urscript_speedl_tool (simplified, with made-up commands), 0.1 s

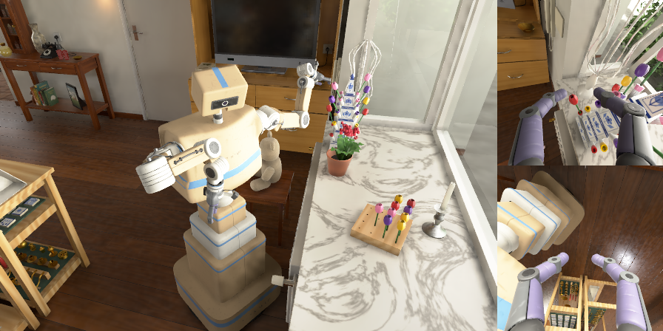R -156 873 944, -14 99 7, -18 5 -98, 36, tips 0 -27 146, 0 26 147. L 434 725 1914, 61 54 58, 78 -28 -57, 41, tips 0 29 146, 0 -29 147. Base. Camera 1110, -1 56 83, 100 2 0

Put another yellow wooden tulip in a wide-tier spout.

right: speedl(in_tool([0.000, 0.000, 0.000, 0.00, 0.00, 0.00]), a=5)
right: rq_move(183)
right: set_thumb([0.000, 0.000, 0.000])
right: set_index([0.000, 0.000, 0.000])
left: speedl(in_tool([0.111, 0.124, -0.174, 0.21, 0.27, 0.25]), a=5)
left: rq_move(171)
left: set_thumb([0.000, 0.000, 0.000])
left: set_index([0.000, 0.000, 0.000])
set_base([0.000, 0.000, 0.00])
